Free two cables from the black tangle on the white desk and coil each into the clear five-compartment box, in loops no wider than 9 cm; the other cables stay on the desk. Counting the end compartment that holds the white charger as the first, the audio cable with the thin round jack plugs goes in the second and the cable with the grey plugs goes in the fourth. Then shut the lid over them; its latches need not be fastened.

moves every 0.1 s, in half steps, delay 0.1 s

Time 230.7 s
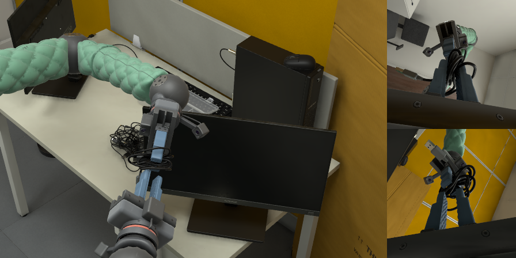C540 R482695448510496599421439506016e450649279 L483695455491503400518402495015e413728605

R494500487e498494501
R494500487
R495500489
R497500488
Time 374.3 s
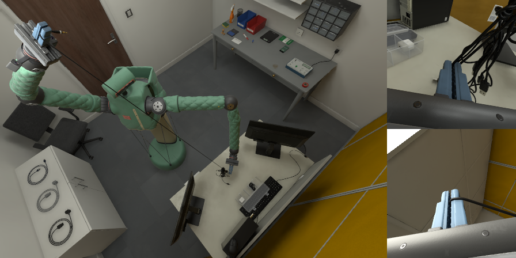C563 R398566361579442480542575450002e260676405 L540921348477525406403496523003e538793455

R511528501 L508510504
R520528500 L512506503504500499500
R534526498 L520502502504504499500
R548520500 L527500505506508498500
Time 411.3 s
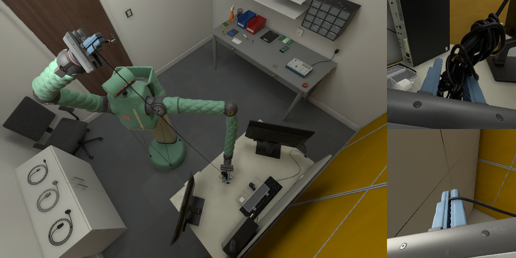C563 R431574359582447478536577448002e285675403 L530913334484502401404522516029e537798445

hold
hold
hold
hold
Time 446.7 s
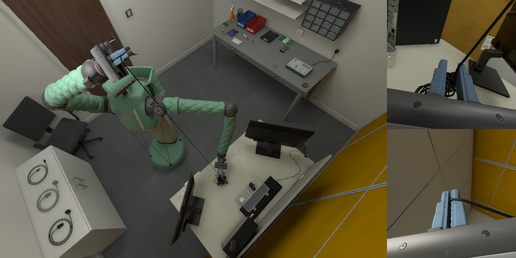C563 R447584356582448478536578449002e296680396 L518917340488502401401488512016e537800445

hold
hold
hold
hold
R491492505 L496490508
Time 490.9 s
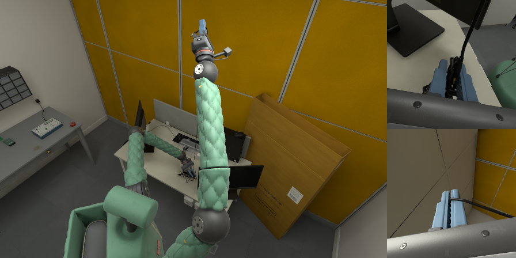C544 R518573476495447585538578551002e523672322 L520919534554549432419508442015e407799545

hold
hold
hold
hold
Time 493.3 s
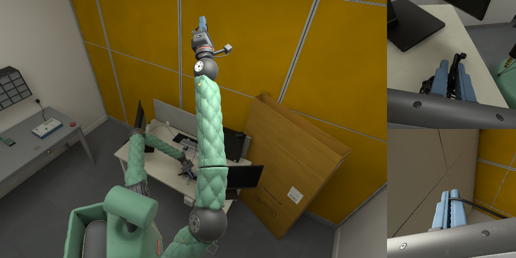C544 R518570475494447585538578551002e521671323 L519924535554549432419508442009e408804545

hold
L499496498
hold
hold
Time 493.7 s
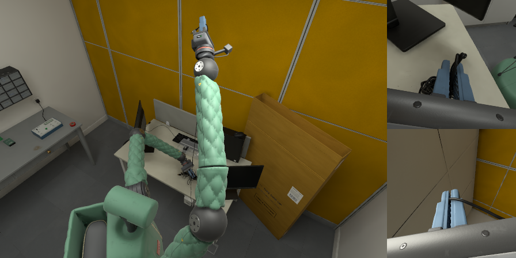C544 R518571475494447585538578551002e521671323 L520924535554549432419508442008e408804545

hold
R496500495
R496502495
R497506499 L496496501500496500500
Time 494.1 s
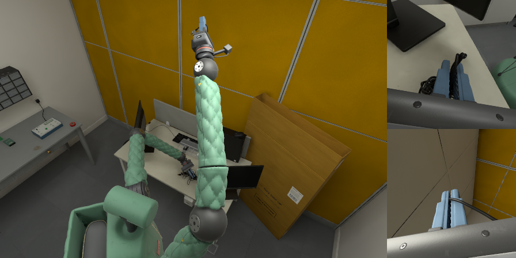C544 R518571476494447585538578550002e521671323 L520924535554549432419509442008e408804545

R496510501 L494498506503494501500
R494512506 L491498516503490501500
R491512510 L487498524502486499500
R490512514 L482500532504482499500
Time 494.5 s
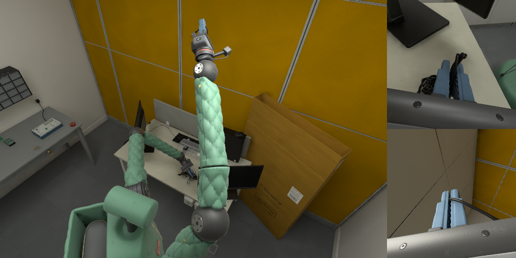C544 R517574478495447585538578550002e523672324 L518924539559550436424509436008e406801545

R490512519 L479502537506478500500
R490510520 L479500542506476500500
R490508520 L476500547506474500500
R491506522 L475502549508470497500
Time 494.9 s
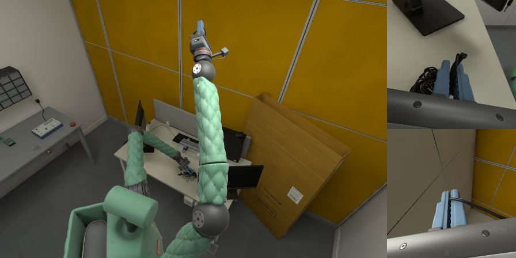C544 R516577483494448585538578550002e523674328 L514925548569552449436512424008e405795545

R489506523 L474502552508468497500
R489506523 L472502553506470500500
R489506523 L474500552506470500500
R489506523 L474500552508470499500
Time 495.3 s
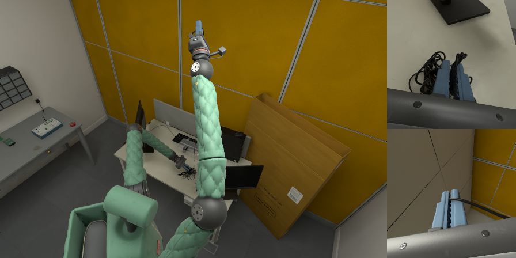C544 R514579490494448585538578550002e523675335 L509927560579553469455516412008e403790545

R490506520 L473500548508472499500
R492506518 L474502546506474500500
R491506516 L478500540506478500500
R492504513 L481498535506480498500
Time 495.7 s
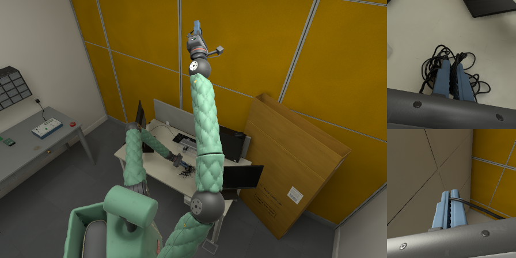C544 R513581495494448585538578550002e522677340 L504928571583554487472521406008e403788545

R495502508 L484498527504484499500
R495502504 L489498517502488499500
R494500502 L491496510502492499500
hold
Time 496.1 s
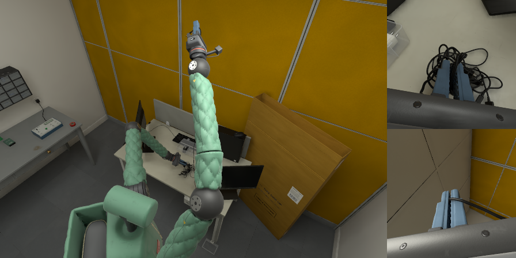C544 R512582498494447585538578550002e521678342 L501928575584554496481522404008e402787545

hold
hold
L499496498
hold
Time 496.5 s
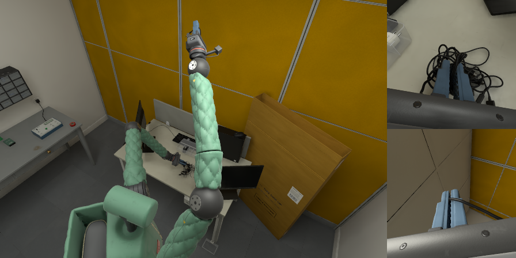C544 R512582498494447585538578550002e521678342 L501928576584554496481523404008e402787545

hold
hold
hold
hold
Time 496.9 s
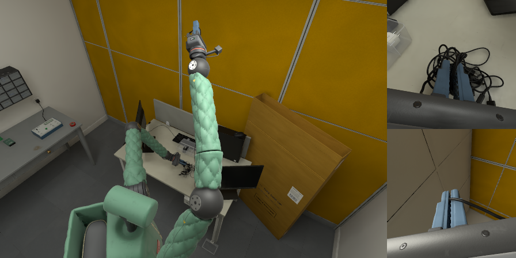C544 R512582498494447585538578550002e521678342 L501928576584554496481523404008e402787545

hold
hold
hold
hold
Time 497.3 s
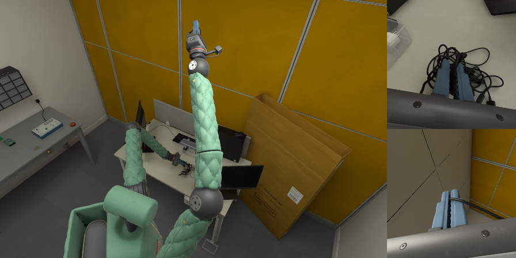C544 R512582498494447585538578550002e521678342 L501928576584554496481523404008e402787545

hold
hold
hold
hold
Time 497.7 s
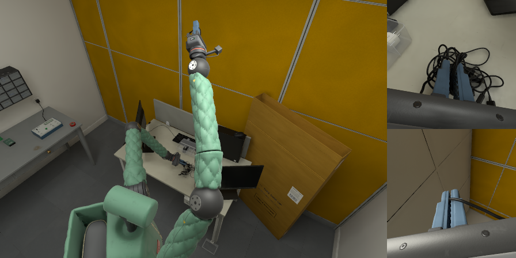C544 R512582498494447585538578550002e521678342 L501928576584554496481523404008e402787545

hold
hold
hold
hold
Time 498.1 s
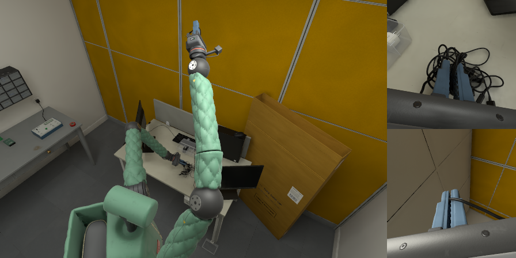C544 R512582498494447585538578550002e521678342 L501928576584554496481523404008e402787545

hold
hold
hold
hold
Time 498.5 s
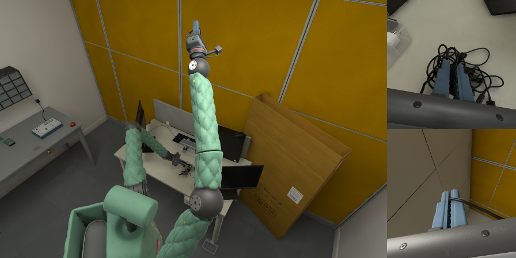C544 R512582498494447585538578550002e521678342 L501928576584554496481523404008e402787545

hold
hold
hold
hold
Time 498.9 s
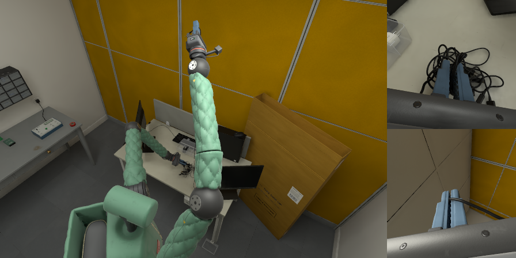C544 R512582498494447585538578550002e521678342 L501928576584554496481523404008e402787545

hold
hold
hold
hold
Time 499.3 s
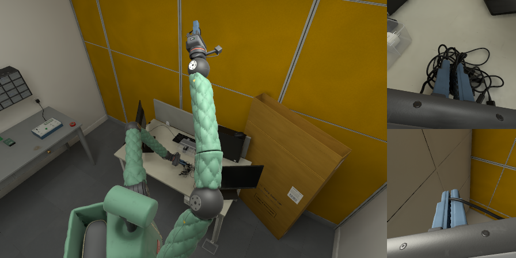C544 R512582498494447585538578550002e521678342 L501928576584554496481523404008e402787545

hold
hold
hold
hold
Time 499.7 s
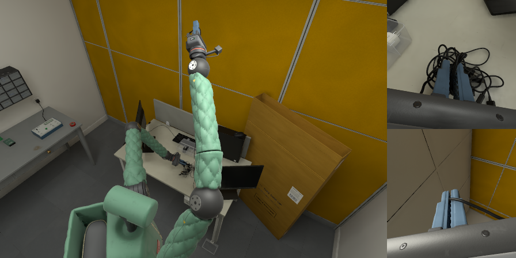C544 R512582498494447585538578550002e521678342 L501928576584554496481523404008e402787545

hold
hold
hold
hold
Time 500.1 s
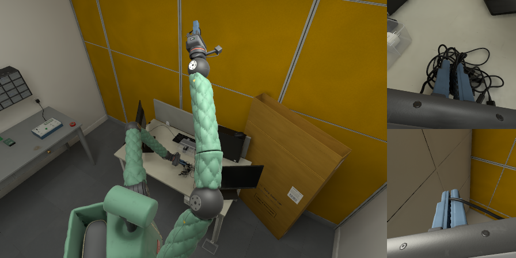C544 R512582498494447585538578550002e521678342 L501928576584554496481523404008e402787545

hold
hold
hold
hold
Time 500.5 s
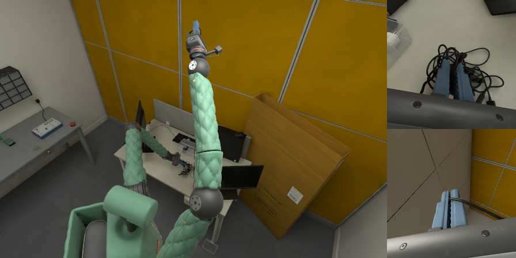C544 R512582498494447585538578550002e521678342 L501928576584554496481523404008e402787545

L489468504487504505500
L479440512476508509500
L471434521472510512500
L466446525474510511500
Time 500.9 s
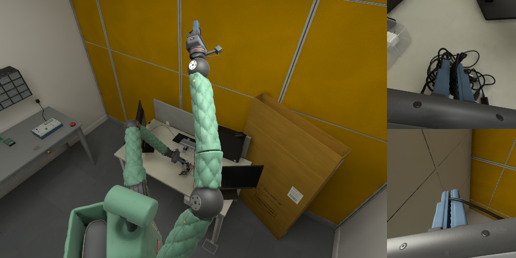C544 R512582498494447585538578550002e521678342 L498919579581557484476508403008e402779544

L465468532485506505500
L466490536494502502500
L471514532501502508500
L475530526505504515500
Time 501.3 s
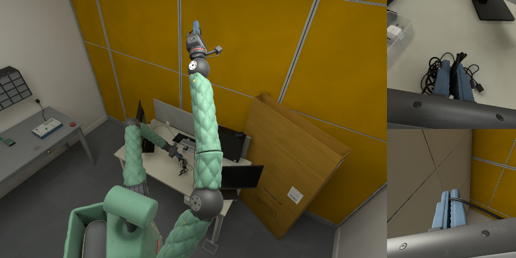C544 R512582498494447585538578550002e521678342 L491917586577560478472500404008e403778544

L483542512507504521500
L487550505509506524500
L489552500509506526500
L490554497509506526500
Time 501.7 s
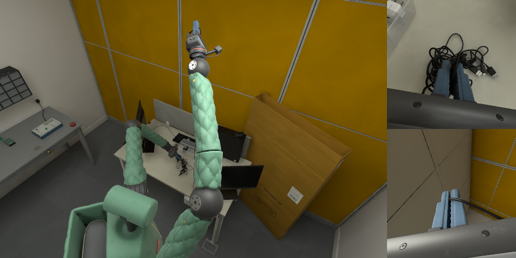C544 R512582498494447585538578550002e521678342 L488929589565573478468500405008e404783545

L491550499510506528500
L491544499509504526505
L493532498506502517500
L495520498503502508516
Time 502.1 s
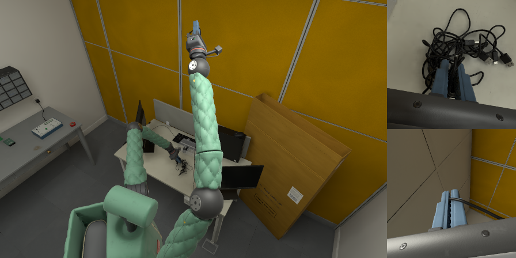C544 R512582498494447585538578550002e521678342 L487938589551584481465500406013e405788545

L497506497
L499500496503500501515
L495494498
L491488499
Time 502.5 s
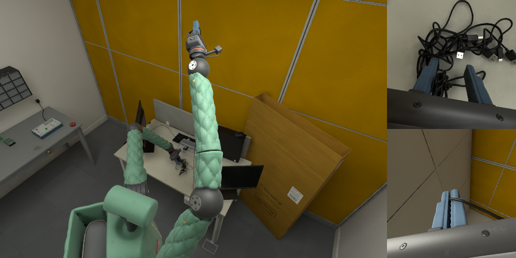C544 R512582498494447585538578550002e521678342 L486940589549585482465500406042e405790545

L484480502
L478474504
L472466506
L470454506499502498503
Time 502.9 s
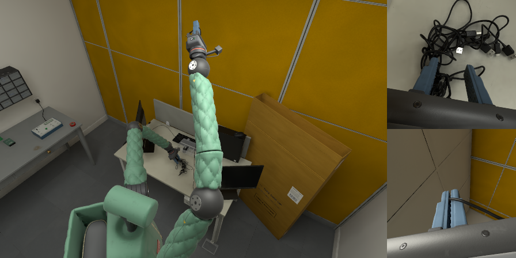C544 R512582498494447585538578550002e521678342 L482936590549585482465501406042e405784545

L473442501495506493503
L478432497493508486503
L483422489490512478500
L488410485488518472500
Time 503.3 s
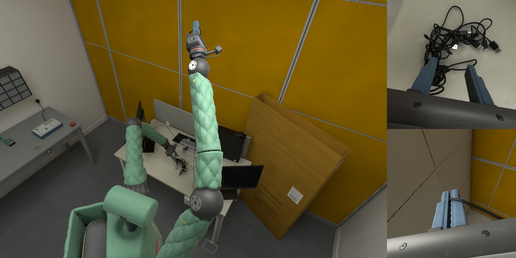C544 R512582498494447585538578551002e521678342 L477923590556579475460500408045e404774544

L492404484487520469500
L492406484485518471500
L496440489491510482500
L498476494495504493500
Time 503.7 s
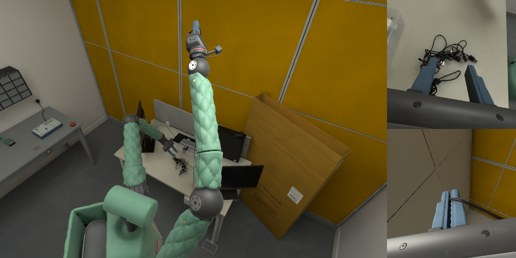C544 R512582498494447585538578550002e521678342 L476906588565566462450500414045e402767543

hold
R498498494
L499496496
hold
